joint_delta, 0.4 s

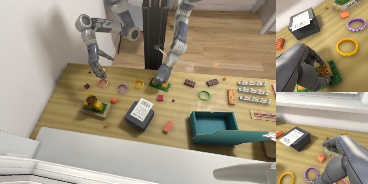R joints 80 -12 -38 129 40 -101 -10, 352 -202 951, 6 57 -82, 99 -10 0, 96, tips 15 -12 123, 21 106 124, 4 106 125, -13 107 122, -28 104 102. L joints 16 -32 -22 115 15 -53 -18, 300 50 792, -7 -27 -96, -96 29 -1, 15, tips 16 -25 124, 16 -67 125, 6 -45 62, -10 -42 56, -22 -41 51. Torso joints 617. Base. Camera 796 74 1521, -48 -14 -87, -16 98 -7

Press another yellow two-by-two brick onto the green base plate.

L499500503494504505497485t501487497i501512497m500500500r500500500l500500500 B500500500
